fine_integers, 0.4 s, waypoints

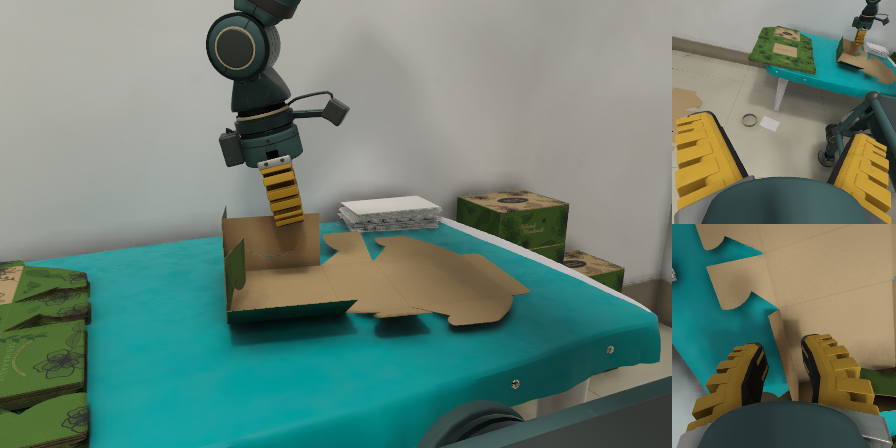R 69 -662 431, -23 1 -97, 29 96 -6, 34. L 463 58 572, -2 -92 -39, -100 0 5, 87. Camera 277 -23 604, -38 -88 -28, -92 39 -1
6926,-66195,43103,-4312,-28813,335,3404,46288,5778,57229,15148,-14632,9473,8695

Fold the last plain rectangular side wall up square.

7401,-62548,45249,-12368,-28195,-1382,3200,46284,5784,57232,15151,-14635,9473,8702
